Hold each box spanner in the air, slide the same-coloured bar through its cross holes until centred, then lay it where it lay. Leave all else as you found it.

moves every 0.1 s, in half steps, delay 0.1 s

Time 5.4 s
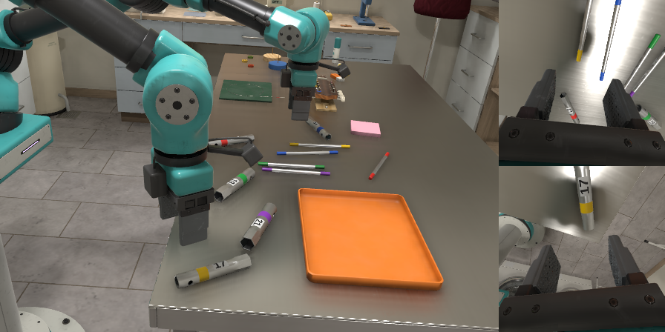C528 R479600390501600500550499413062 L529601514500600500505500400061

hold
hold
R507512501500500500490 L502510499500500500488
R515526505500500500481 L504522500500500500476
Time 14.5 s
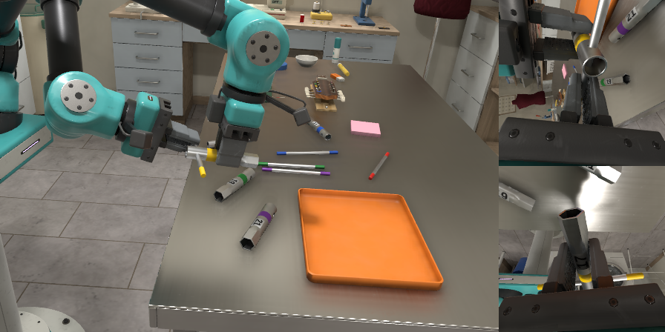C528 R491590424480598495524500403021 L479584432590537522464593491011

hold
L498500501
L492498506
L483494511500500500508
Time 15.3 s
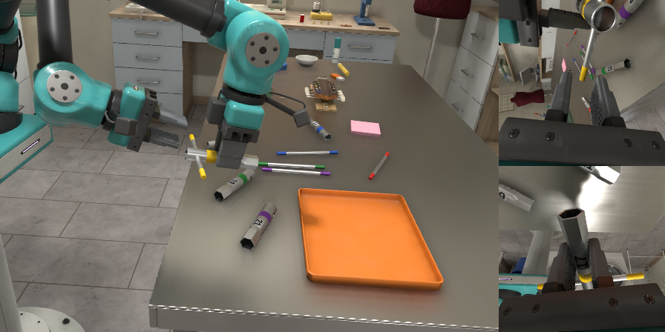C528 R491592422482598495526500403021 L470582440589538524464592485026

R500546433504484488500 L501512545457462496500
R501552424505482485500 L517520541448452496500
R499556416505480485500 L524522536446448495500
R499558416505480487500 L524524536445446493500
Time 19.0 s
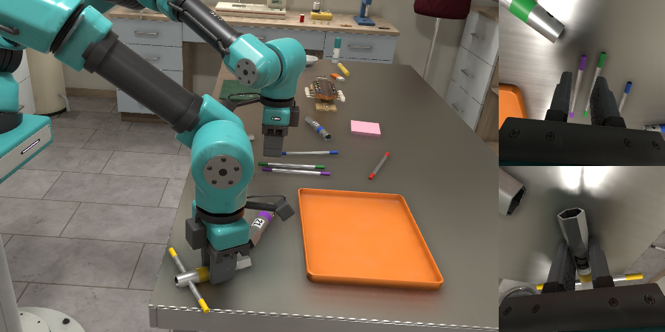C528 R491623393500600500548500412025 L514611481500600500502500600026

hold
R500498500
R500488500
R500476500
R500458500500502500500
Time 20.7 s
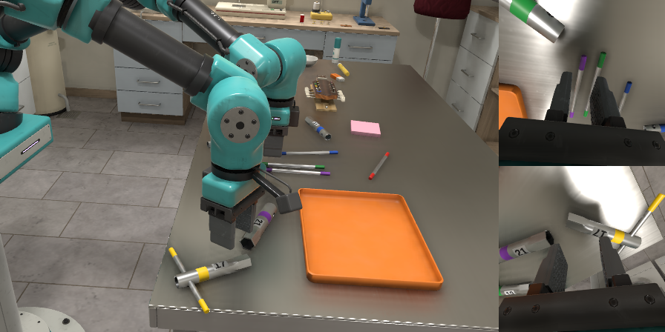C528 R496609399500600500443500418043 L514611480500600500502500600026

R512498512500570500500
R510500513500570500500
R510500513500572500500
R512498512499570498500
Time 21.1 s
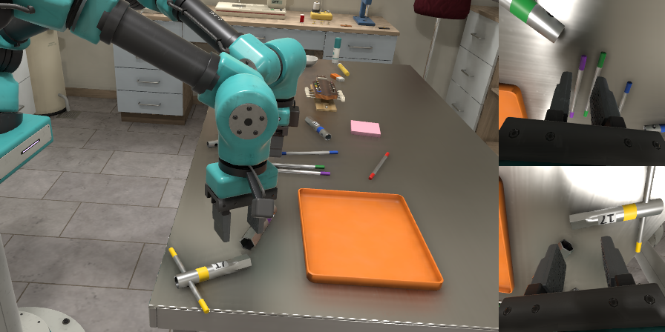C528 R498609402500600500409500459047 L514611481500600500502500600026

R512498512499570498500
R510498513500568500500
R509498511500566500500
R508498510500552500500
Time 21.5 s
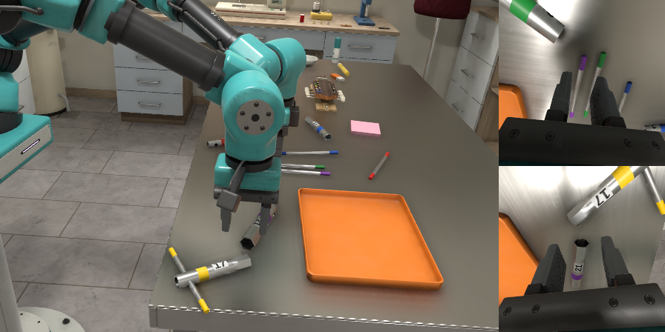C528 R501608405500600500402500518047 L514611481500600500502500600026

R505500507500534500500
R503502503500518500500
hold
R500500500
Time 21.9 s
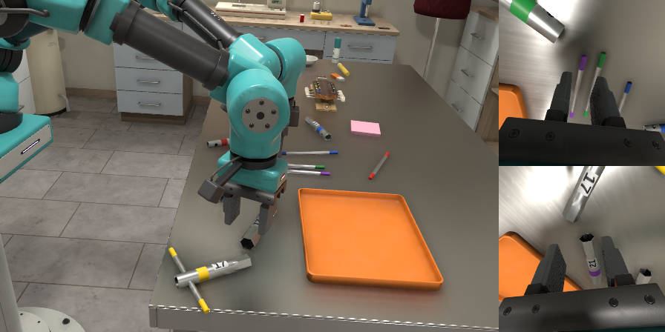C528 R502608406500600500408500539047 L514611480500600500502500600026

hold
L502502499498500501491
L504512500
L509526501
L515542500
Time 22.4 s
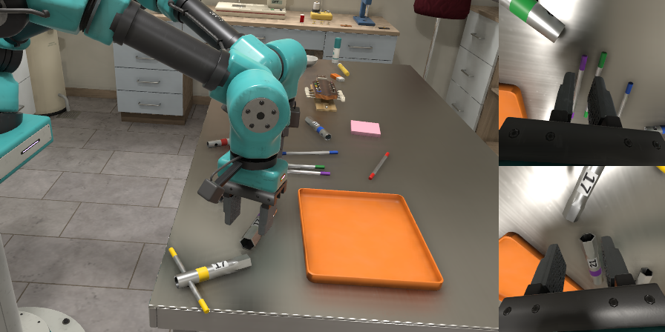C528 R502608406500600500408500539047 L515612481500600500502500600017

L519550499
L515540500502498499500
L507526501
L503512501500500500500
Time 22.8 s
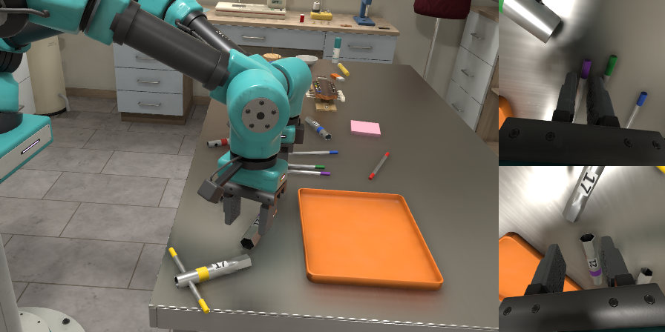C528 R502608406500600500408500539047 L518621480500600500502500600017

hold
hold
L500500500500500500483
hold
hold
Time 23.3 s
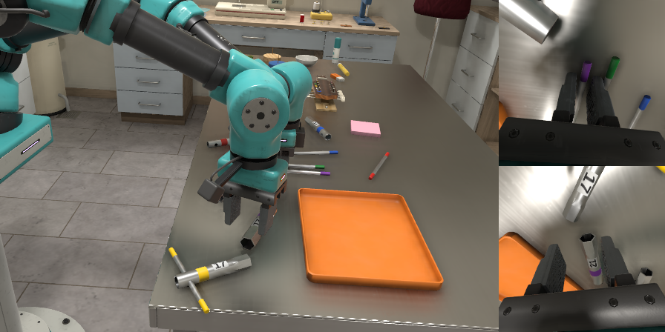C528 R502608406500600500408500539047 L518622481500600500502500600011

hold
hold
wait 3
R503500512 L500490500
R506502526 L500478500
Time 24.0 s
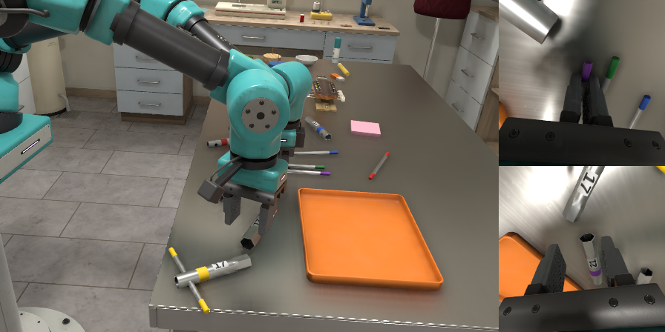C528 R502608406500600500408500539047 L518622481500600500502500600007

R514504548 L501460502
R521506565 L501448508
R520506569 L501448528
R517506562 L500458548
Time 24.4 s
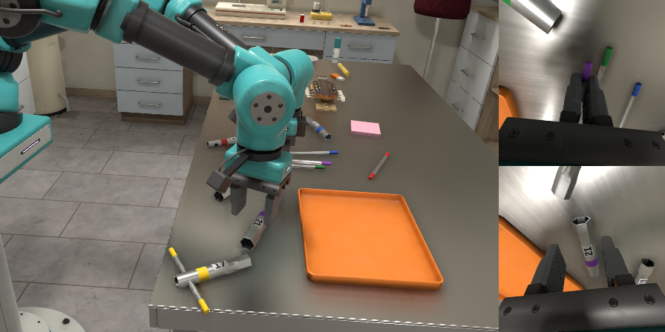C528 R505609416500600500408500539047 L518614481500600500502500600007

R511502541 L498474568
R505502522 L498486577
R503502507 L498492564
L501496543
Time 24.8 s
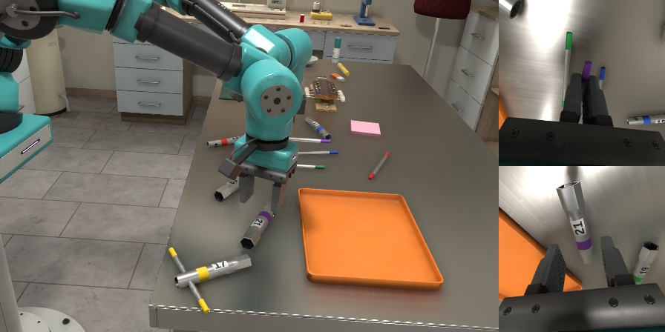C528 R507610425500600500408500539047 L518608495500600500502500600007

L500498522
hold
hold
hold
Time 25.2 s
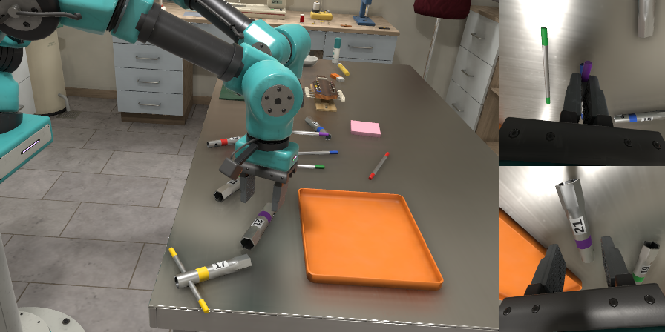C528 R508610426500600500408500539047 L518608501500600500502500600007

R498510494500498500500
R495522489500494500500
R496536486500494500500
R496542486500494500500
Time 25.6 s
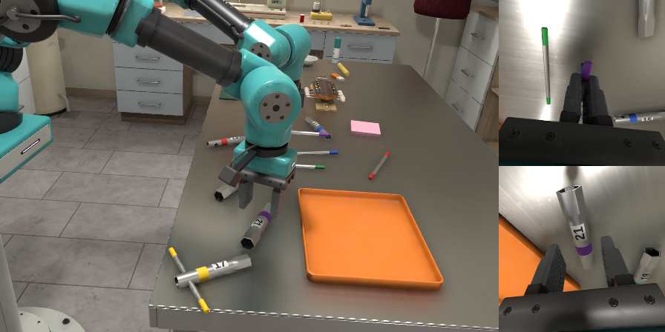C528 R507614424500600500407500536047 L518608501500600500502500600007

R497542488
R498538494
R499528498
R499518498
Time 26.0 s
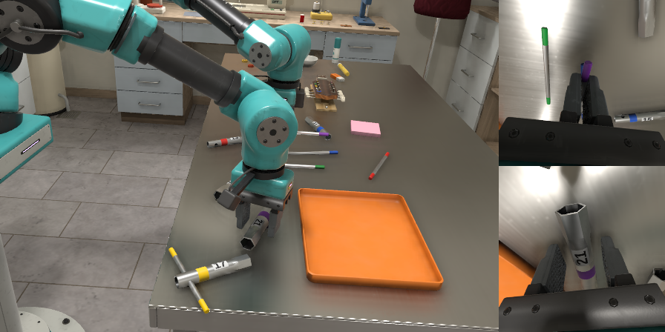C528 R506622422499600500406499535047 L518608501500600500502500600007

R499510498
hold
hold
hold
R500500500500500500460
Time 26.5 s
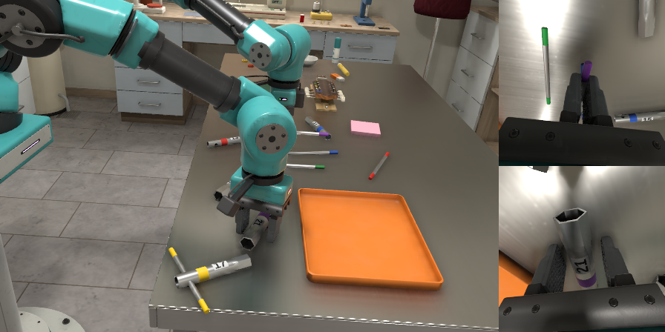C528 R506624422500600500406500535047 L518608501500600500502500600007

R500500500500500500460
R500500500500500500460
R500500500500500500466
hold
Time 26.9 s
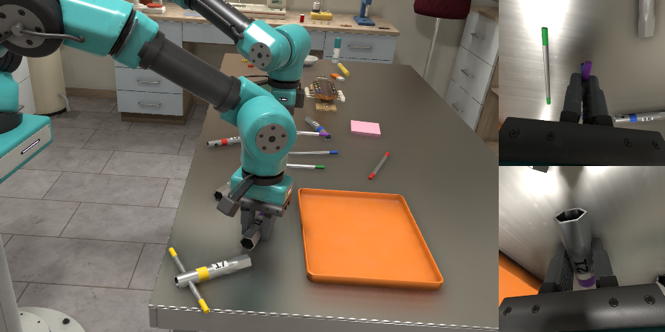C528 R506624422500600500406500535025 L518608501500600500502500600007

hold
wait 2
R500490500 L487494495496502500500
R500476500 L469488487491504499500
R500456500 L444480476485508500500
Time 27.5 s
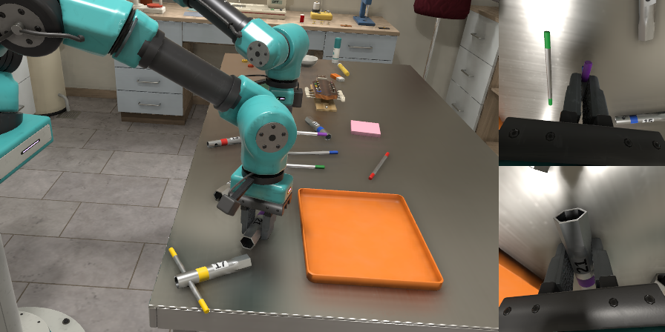C528 R506622422499600500406500535025 L516607500500600498503502600007

R497440503502500499500 L421474466479512502500
R488436514507500497500 L408468461477512503500
R477442527511500495500 L402468459476514504500
R463452541518500492500 L401466459474514505500
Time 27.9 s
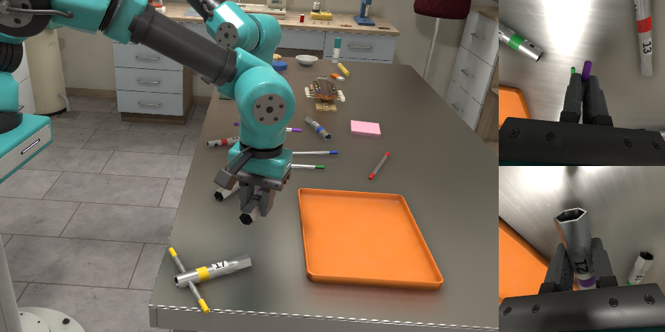C528 R504609425502600504406500535025 L496601491498598481512519597007

R451456553525500492500 L401466459474514505500
R446460557527500491500 L401466459474514506500
R445460560527500491500 L401466459474514506500
R448462557527500491500 L401466459474514506500
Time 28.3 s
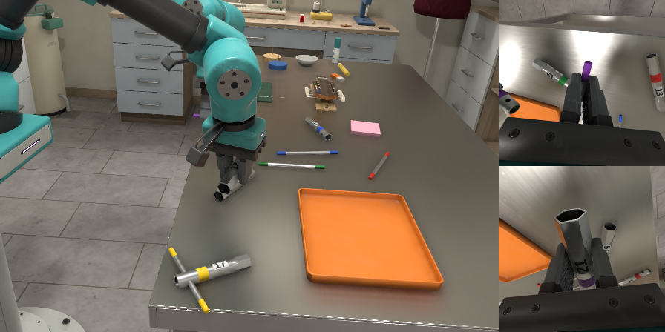C528 R494601436508598520406500535025 L477594483492593465520536591007

R449462554527498491500 L400466457475514508500
R459470543521498493500 L407466459475514508500
R471480529516500496500 L418468460477514507500
R486490514 L453476465483510507500
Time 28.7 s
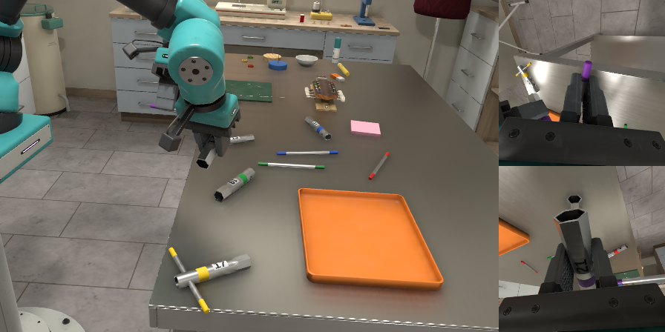C528 R484594446514592536406500535025 L456587474484585450527552581007

L486484471489506505500
L509492481494504502500
L517498489
R500500500
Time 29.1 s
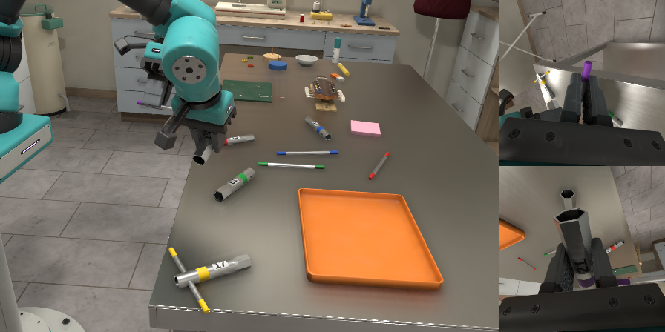C528 R483593447514591538406500535025 L454584469479581445528559576007

hold
hold
hold
R491498504
R482498508
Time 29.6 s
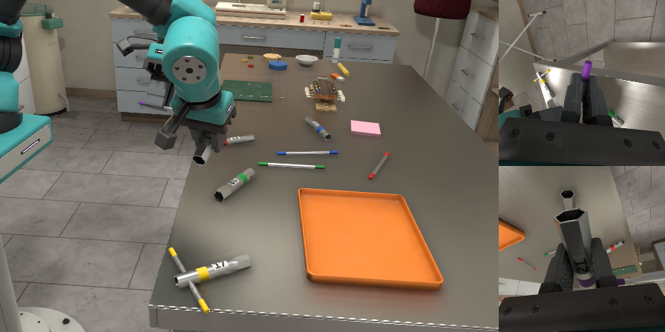C528 R483593447514591538406500535025 L454585469479581445528559576007

R485496506
R491498504 L502500499
R494500500
hold
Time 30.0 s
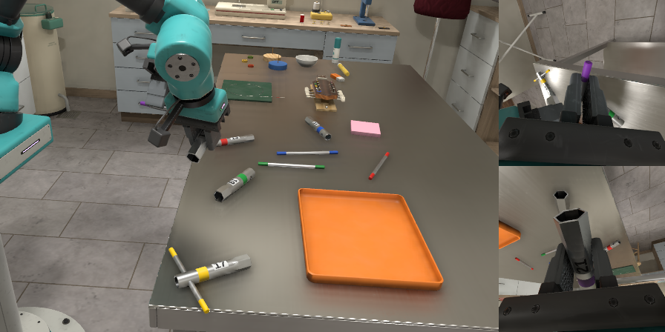C528 R480593448514591538406500535025 L454585469479581445528559576007

R501498502
R502498506
R500500504
R498502501
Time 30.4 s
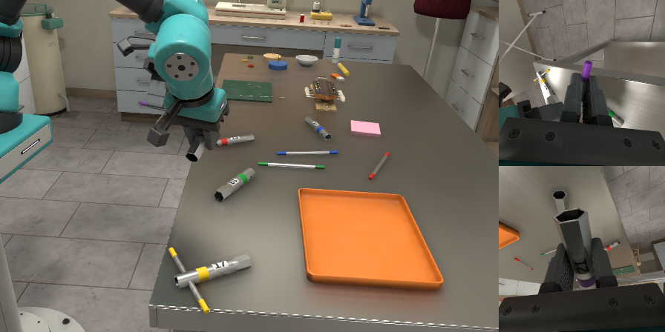C528 R480593449514591538406500535025 L454585469480581445528558576007

R497498499
R497494497
R496496500
R496502502
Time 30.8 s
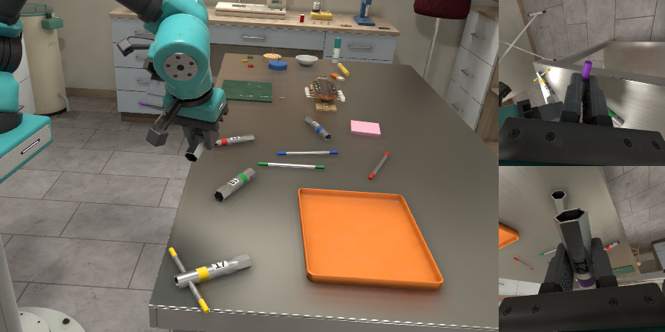C528 R479593448514592538406500535025 L454585469480581445529559576007

R497502503
hold
hold
hold
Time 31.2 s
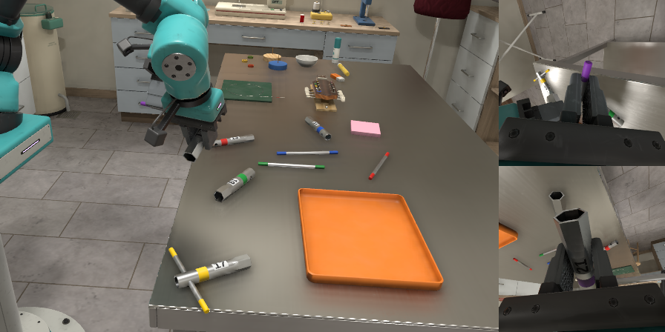C528 R479593449514591538406500535025 L454585469479581445528558576007

L506500498
L511500495
L518500492
L526500489
L537500485
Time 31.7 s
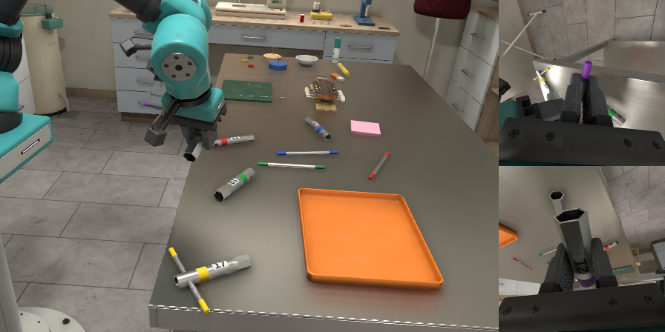C528 R479593449514591538406500535025 L458585468479581445528558576007

L545502483
L551502481
L552500480
L544500481
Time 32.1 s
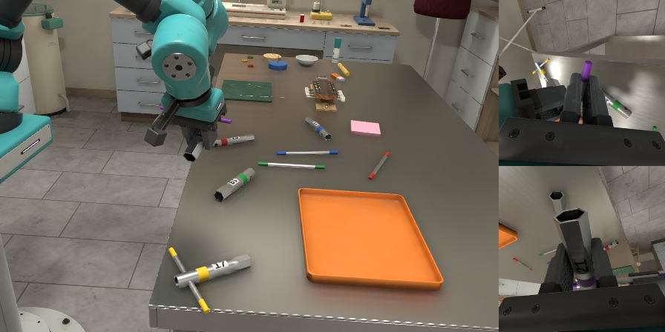C528 R479593449514592538406500535025 L466585464479581445528558576007

L531500487
L517500493
hold
hold
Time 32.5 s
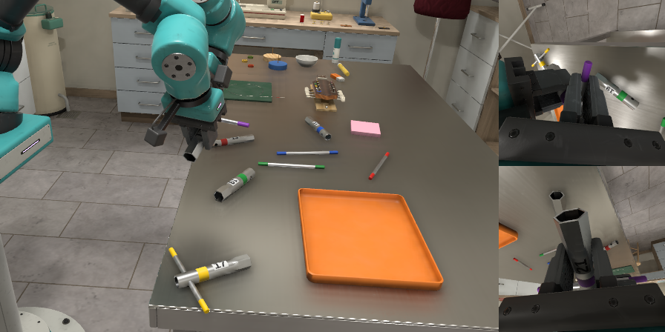C528 R479593449514591538406500535025 L474585462479581445528558576007

hold
L499502498500500500511
hold
hold
hold
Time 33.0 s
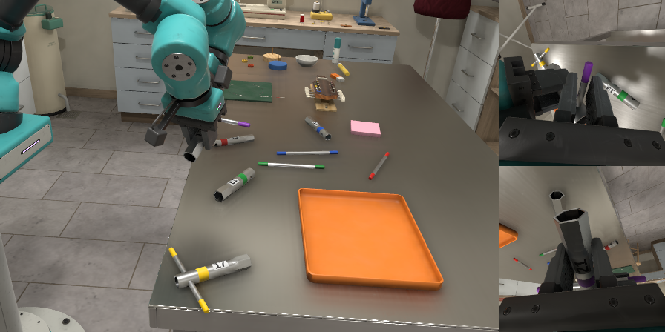C528 R479593449514591538406500535025 L474585461480581445528558576018

L497496503
L493492509
R501500497 L486484519500500500508
L475476532
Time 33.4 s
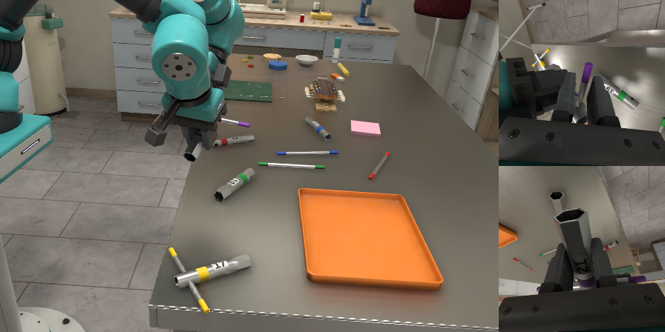C528 R479593449514591538406500535025 L473584462479581445528558576018

R509506490496500502500 L476478541504498498500
R521516478491498504500 L491492541510494498500
R536528461485498506500 L520514537516490498500
R547536448477498507500 L553538532524486496500
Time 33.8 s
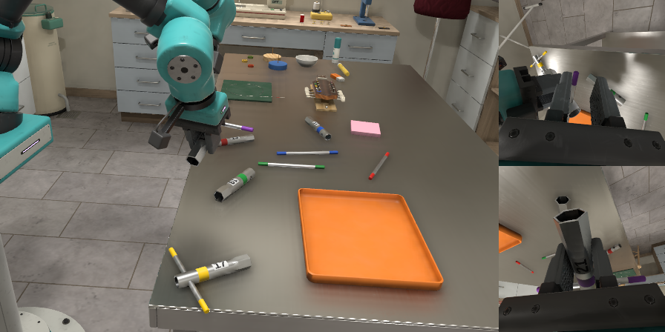C528 R481595446512593535406499534025 L469580470482583448527556579026

R555542440473498509500 L573554528529484497500
R560546436471498508500 L581558527531484496500
R558546437473498507500 L583558528532482493500
R556548437473498509500 L585560527532482493500
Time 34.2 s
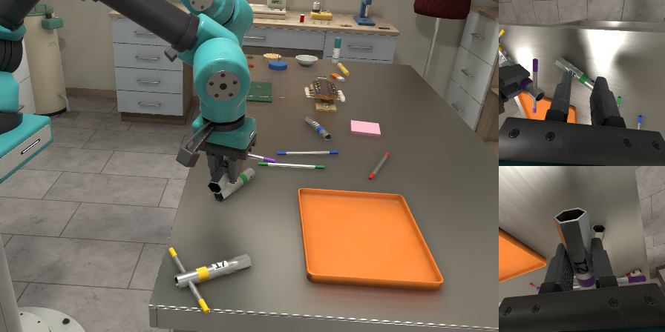C528 R494605432505599515405500533025 L485592478490594466518535592026

R546550448477498507500 L583560528532482493500
R532554467484500504500 L581560529532482493500
R518554481492500501500 L575554525530482494500
R508548492 L565546520526486494500
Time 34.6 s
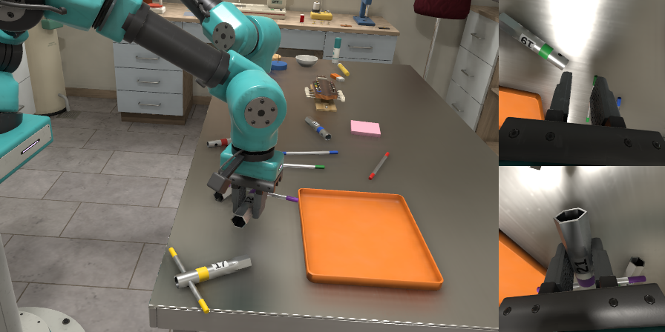C528 R503617423500600501405499532025 L503605484497599488505512599026

R501534497 L546532516517490495500
R500520500 L525518509510494498500
R500508500 L512506504
hold
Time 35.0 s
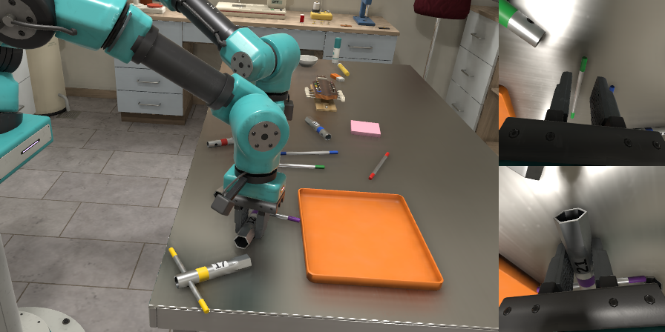C528 R503623422500600500405500531025 L511610487499600499499501600026

hold
hold
R500500500500500500510
hold
hold
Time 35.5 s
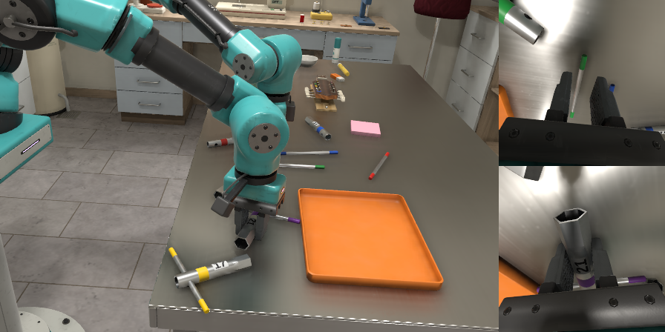C528 R503624422500600500405500531025 L512610487500600500499500600026

hold
R500496500 L500502500
R500486500
R498470501500500500503 L500500500502500499500
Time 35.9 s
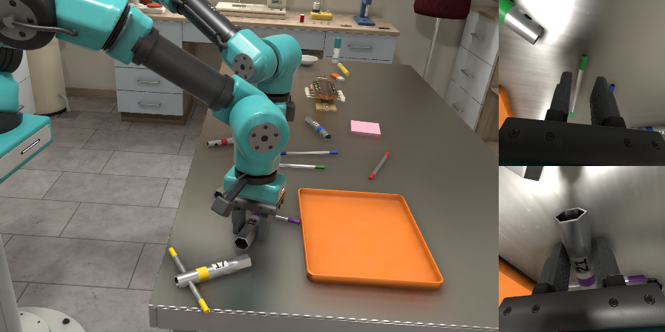C528 R503623422500600500405500532035 L512610487500600500499500600026

R498450501
R487442499500502500506
R468448501
R448458500500504500500
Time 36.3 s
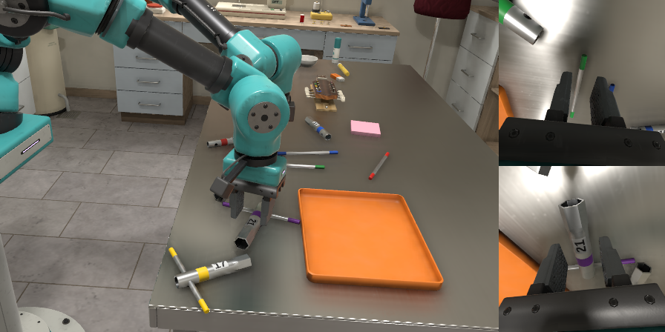C528 R501612422500600500405500532044 L512610487500600500499500600026

R433472500500506500500
R435482499500506500500
R448488500
R470494500
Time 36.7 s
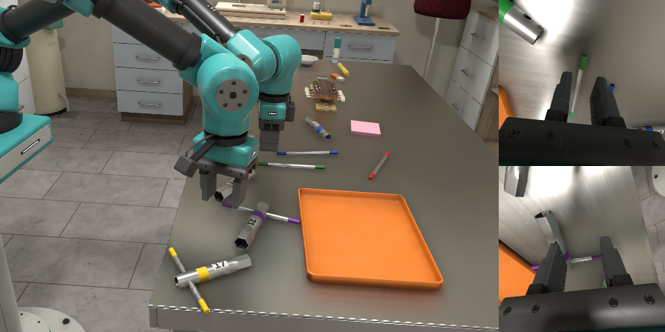C528 R489607422500600500407500536044 L512610487500600500499500600026

R487498499
hold
hold
L504514500
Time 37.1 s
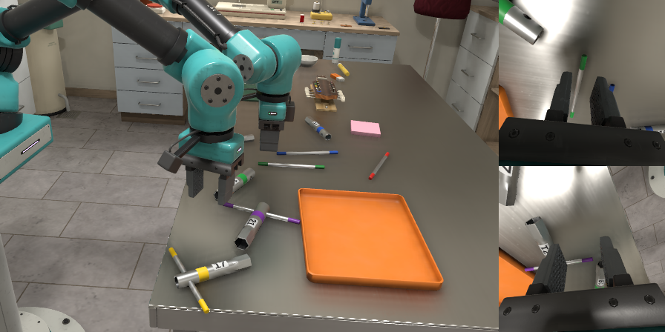C528 R485606422500600500407500536044 L512610487500600500499500600026

L509528501
L516542502500498500500
L518548501
L513542501
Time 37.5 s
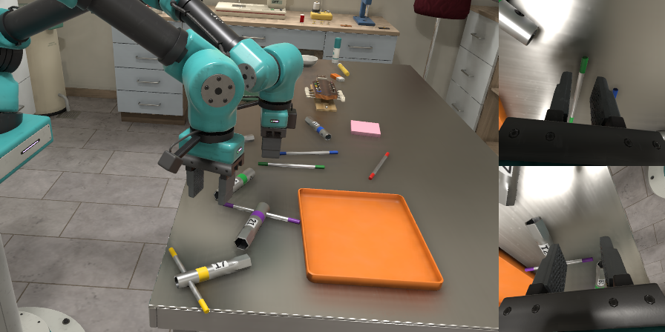C528 R485606422500600500407500536044 L514616487500600500498500600026

L506524500
L503510501
hold
hold
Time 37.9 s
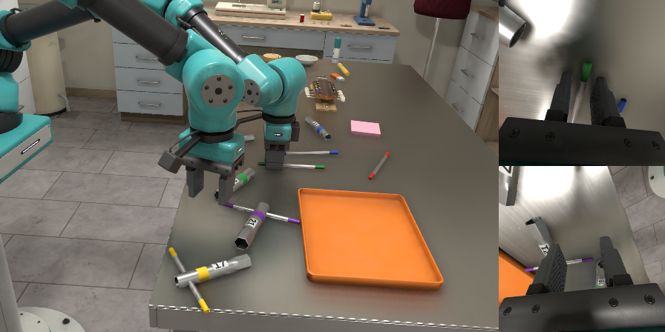C528 R485606422500600500407500536044 L516622487500600500498500600026

L500500500
L500500500500500500474
hold
hold
hold
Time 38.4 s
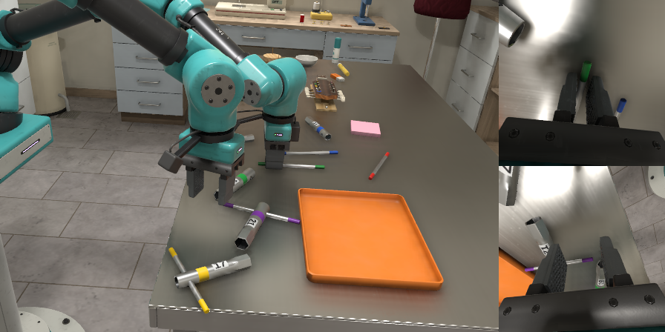C528 R485606422500600500407500536044 L516622487500600500498500600011

hold
hold
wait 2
R504502516 L500488500
R509504533 L500472500
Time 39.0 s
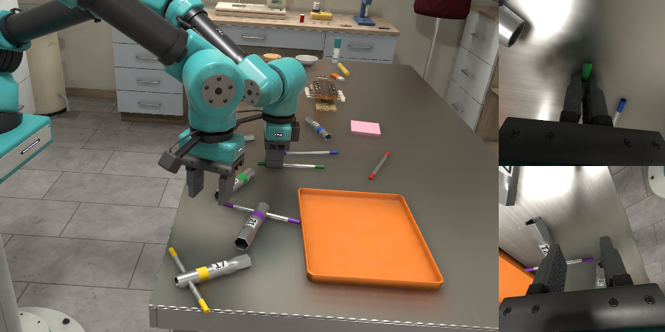C528 R485606423500600500407500536044 L516621487500600500498500600007

R517506562 L501452508
R525508585 L500440520
R529510601 L500448548
R529510601 L499468574
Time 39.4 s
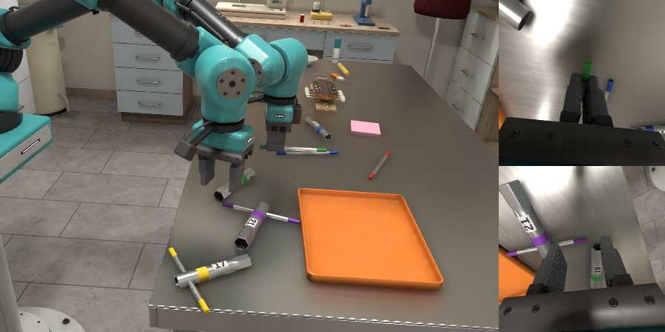C528 R490608440500600500407500536044 L516610492500600500498500600007

R529510601 L500480598
R525508591 L498484605
R518506564 L499490607
R511504537 L499490602
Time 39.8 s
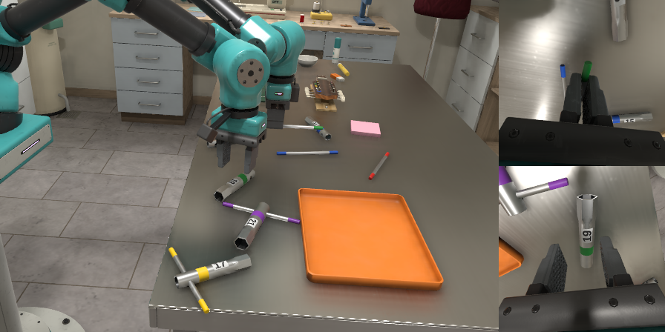C528 R495609458500600500407500536044 L515607512500600500498500600007

R504502516 L499490581
L498494553
R500500500 L500496526
L499500509
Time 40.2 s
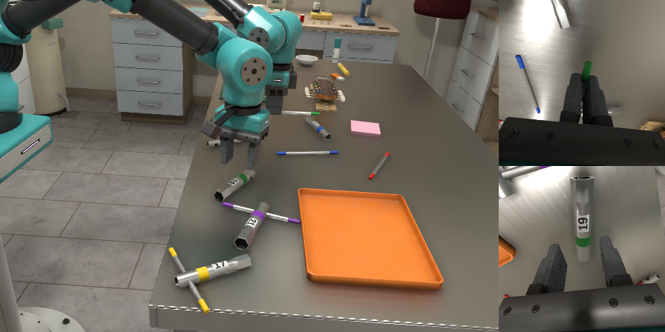C528 R496610461500600500407500536044 L515606527500600500498500600007

hold
L500500500
R499502498500502500500
R496510495500508500500
R494520492500516500500
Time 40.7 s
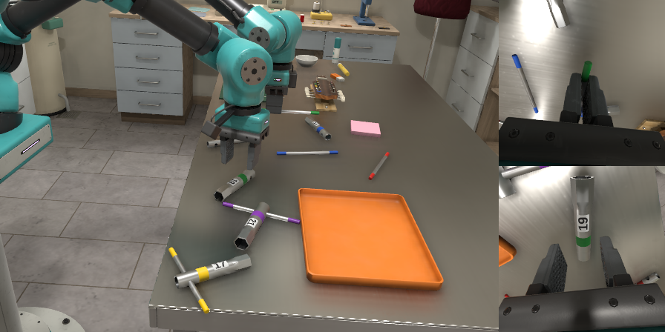C528 R496610461500600500407500536044 L515606528500600500498500600007

R491532489500520500500
R490542487500520500500
R494542490500514500500
R497538493
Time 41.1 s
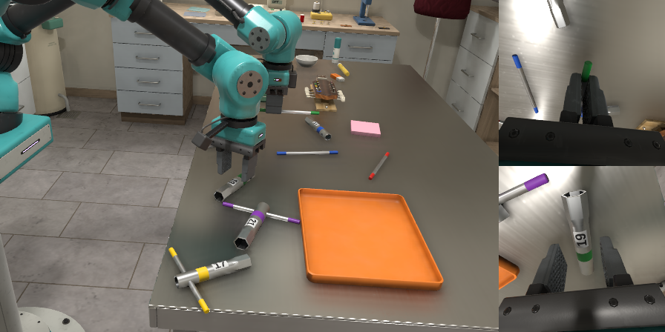C528 R494618458500600500413500550044 L515606527500600500498500600007

R498528496
R497520497
R499510498
hold
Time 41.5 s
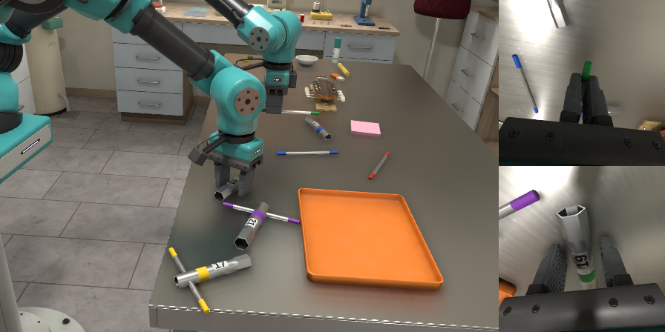C528 R494623457500600500414500551044 L515606528500600500498500600007

R500500500
hold
R500500500500500500460
R500500500500500500460
R500500500500500500460
